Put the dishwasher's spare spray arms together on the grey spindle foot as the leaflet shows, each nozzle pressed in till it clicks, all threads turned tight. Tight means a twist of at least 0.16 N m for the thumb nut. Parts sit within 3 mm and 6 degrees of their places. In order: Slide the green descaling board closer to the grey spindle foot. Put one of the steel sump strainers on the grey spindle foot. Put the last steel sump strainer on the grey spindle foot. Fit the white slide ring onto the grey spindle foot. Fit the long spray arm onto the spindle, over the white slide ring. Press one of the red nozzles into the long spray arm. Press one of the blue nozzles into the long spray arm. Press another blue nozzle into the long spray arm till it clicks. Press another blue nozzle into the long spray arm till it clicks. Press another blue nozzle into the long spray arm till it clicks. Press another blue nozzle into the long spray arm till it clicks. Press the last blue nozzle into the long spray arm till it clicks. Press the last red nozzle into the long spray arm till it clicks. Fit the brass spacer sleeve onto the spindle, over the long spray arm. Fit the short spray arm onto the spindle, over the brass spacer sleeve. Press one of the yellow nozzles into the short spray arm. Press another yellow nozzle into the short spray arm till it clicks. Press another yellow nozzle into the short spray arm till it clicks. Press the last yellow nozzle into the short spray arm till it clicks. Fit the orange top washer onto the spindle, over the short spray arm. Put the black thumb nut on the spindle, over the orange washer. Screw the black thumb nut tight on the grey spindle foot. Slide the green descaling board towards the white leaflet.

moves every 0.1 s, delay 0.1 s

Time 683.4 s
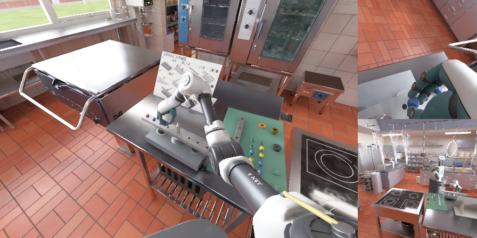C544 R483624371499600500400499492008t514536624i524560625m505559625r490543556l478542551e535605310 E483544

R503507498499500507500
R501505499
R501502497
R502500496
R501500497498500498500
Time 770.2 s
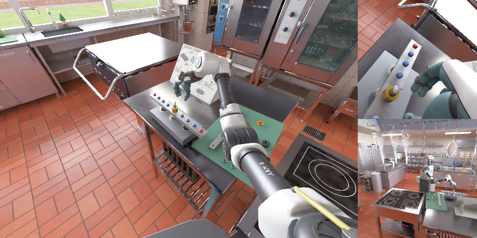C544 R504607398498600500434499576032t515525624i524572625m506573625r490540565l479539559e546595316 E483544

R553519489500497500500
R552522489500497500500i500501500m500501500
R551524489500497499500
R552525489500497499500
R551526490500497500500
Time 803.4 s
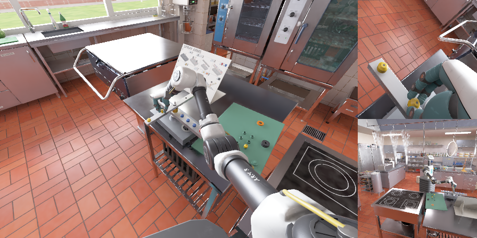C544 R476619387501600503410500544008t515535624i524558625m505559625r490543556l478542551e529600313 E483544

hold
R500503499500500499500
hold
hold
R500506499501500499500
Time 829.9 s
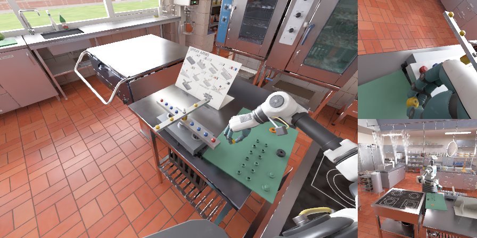C544 R555626345500600500401500514008t515536624i525559626m506558625r490543556l478542551e609584274 E483544

hold
hold
hold
R494491512500504500500
R490484527500509500500
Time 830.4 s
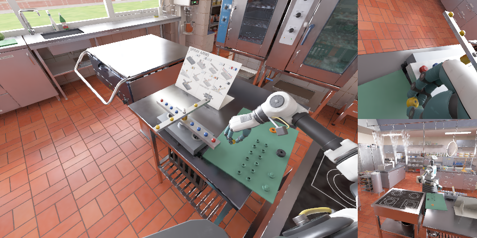C544 R555626346500600500401500515008t515536624i525559626m506558625r490543556l478542551e608584275 E483544

R486480541500514500500
R483481549500516499500
R481482552500517499500
R481483554500518500500
R482484553501519500500
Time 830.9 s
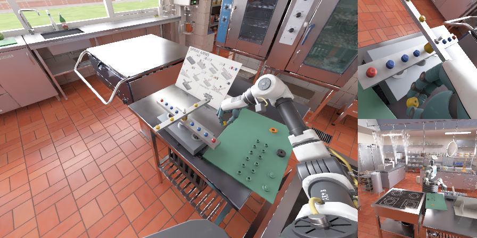C544 R547616371499600499409500542008t515536624i525559626m506558625r490543556l478542551e587597295 E483544

R483486552501519499500
R483487553501519499500
R483488553501519499500
R482491553502519499500
R483495552502518499500
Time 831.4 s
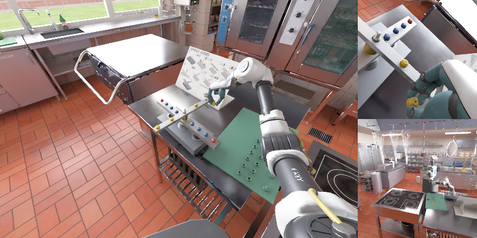C544 R540611396500600499426500567008t515536624i525559626m506558625r490543556l478542551e571593309 E483544

R487503540502514499500
R491509528501510500500i496484494
R496508513501506500500
hold
hold
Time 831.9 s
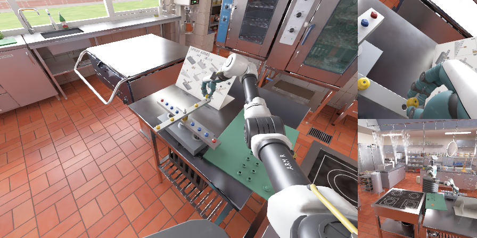C544 R535614412500600499440500580008t515536624i525559626m506558625r490543556l478542551e558584318 E483544

hold
R500499499
hold
hold
R500502497501500501500
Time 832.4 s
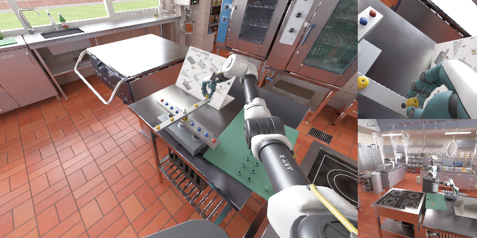C544 R535614412500600500440500580008t515536624i525559626m506558625r490543556l478542551e558584319 E483544

R502507496501500503500
R502514496t506523491
R500516497
R497512496
R495503496
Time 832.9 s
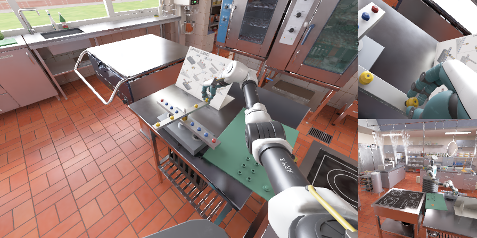C544 R535620411497600501440498580008t515535624i525559626m506557625r490543556l478542551e559587317 E483544

R496500497498500502500
R499502498496500504500
R501504500494500507500
R501505500494500508500
R500504499496500505500t504523491i496483493m500493497
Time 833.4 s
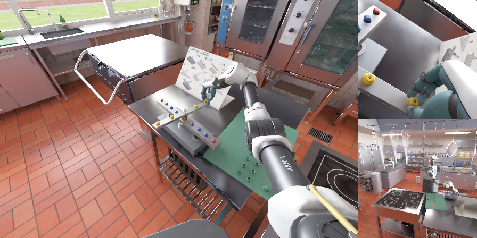C544 R535621411490599495440498580008t516535624i525559626m506557624r490543556l478542551e559585318 E483544

hold
R499502498
hold
hold
R499506498498500502500
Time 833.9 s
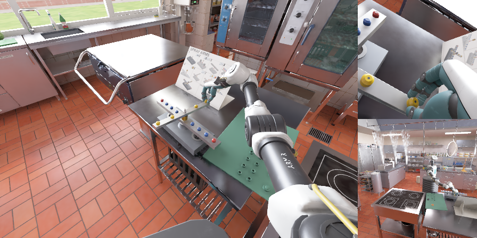C544 R535622412487599493440498580008t515535624i524560626m506557624r490543556l478542551e558582320 E483544

R499511498497500503500
R499515497497500503500
R499516496
R499514496498500500500
R499512496t502524491i498487495m500492496
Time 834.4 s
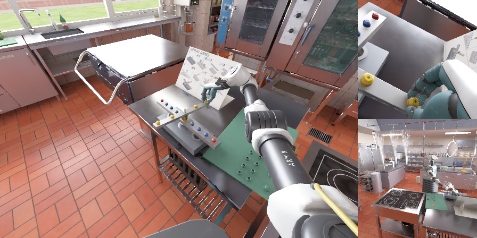C544 R535623413482598491441496580008t515535624i524559626m506557624r490543556l478542551e558579322 E483544

R499507497499499497500
R499498497502499495500
R498490496505500491500
R497483495508500489500t502517494i497490497m500493497
R497483496506500492500t501506498i499496499m500497499
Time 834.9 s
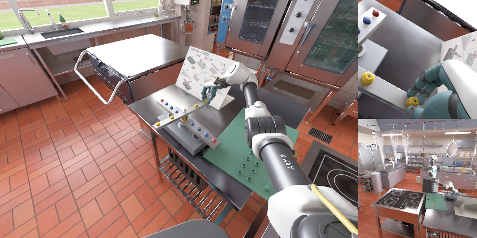C544 R535620411493600497440498580008t515536624i525560626m506558625r490543556l478542551e559585317 E483544

R498490496t500499500i500501500m500501500
R499496497t500497500i500503500m500503500
R499496498t500495500i500505500m500505500
R498490499501500498500t500492500i500506500m500508500r500498504l500498504
R498483499502500495500t500494500i499504499m500508500l500499503
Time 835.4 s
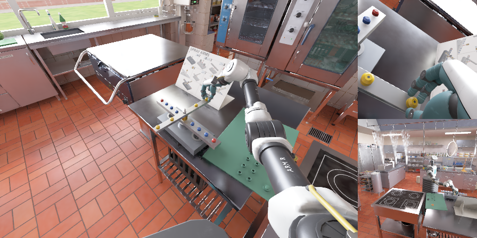C544 R535617411496600499440498580016t515531625i525564626m506562625r490543556l478542551e559586317 E483544

R498485498i499501499m500504500r500498507l501498506
Rr500500504
Rm500499500r500500502l500500503
Ri499500500r500500502l500500502
Rt500501500r500500502l500500502
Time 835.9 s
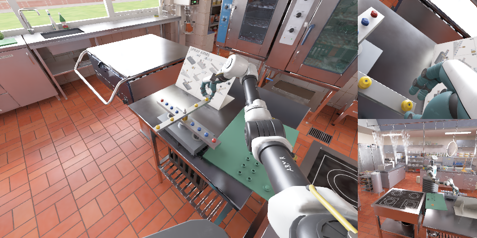C544 R535614411500600501440499580025t515527624i524567625m506567625r490541563l478540557e559586318 E483544

R496498503
R489497510r500500502
R487497512l501500501
R491501506r500499501
R498507501r500499501
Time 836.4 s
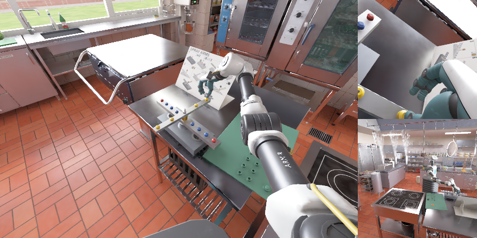C544 R532614415500600500440500580024t515528624i523567625m506567625r490541565l479539559e555581320 E483544

R502514499
R501518499500500500500
R498520499
R496517499t500499500
hold
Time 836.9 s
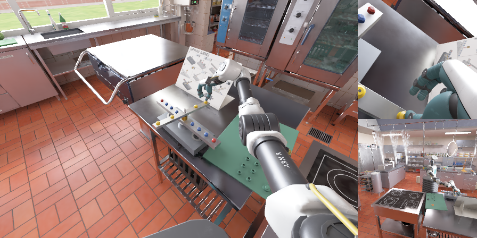C544 R531619417500600501440499580023t514529624i523567625m506567625r490540566l479539560e554581322 E483544

R499511499
R500503500
R500494500t502497501
R498485499t502497501
R499479495
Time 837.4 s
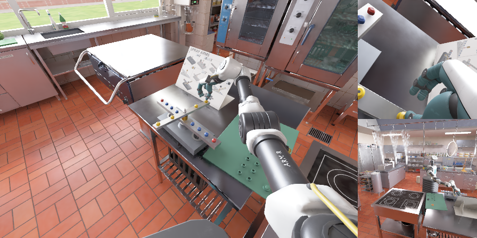C544 R531617416500600500440500580024t515527624i523567625m506567625r490540566l479539560e554580321 E483544

R501476491
R505481488t500501500
R507487487t499501500
R506492489
R504496494
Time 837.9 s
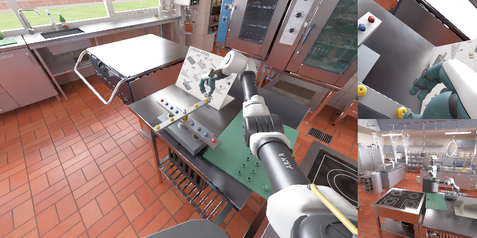C544 R534610412500600501440500580024t515527624i523567625m506567625r490540566l479539560e558583319 E483544

hold
hold
hold
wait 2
R499497498
R499497497
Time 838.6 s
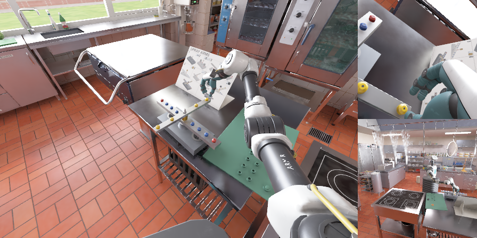C544 R534610411500600500440500580024t515527624i523567625m506567625r490540566l479539560e558583319 E483544

hold
hold
hold
R499500500500501500500t500487500i500512500m501512500
R498501502t500481500i500519500m501519500
R497503503500502500500
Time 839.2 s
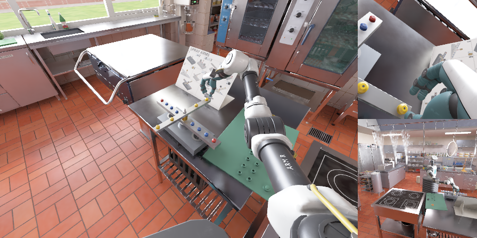C544 R534610412500600500440500580036t515521625i524573625m506573625r490540566l479539560e558583319 E483544

R498504503500503500500
R498505502500503499500
R498504502501502499500
R498503501501502500500
R499503500
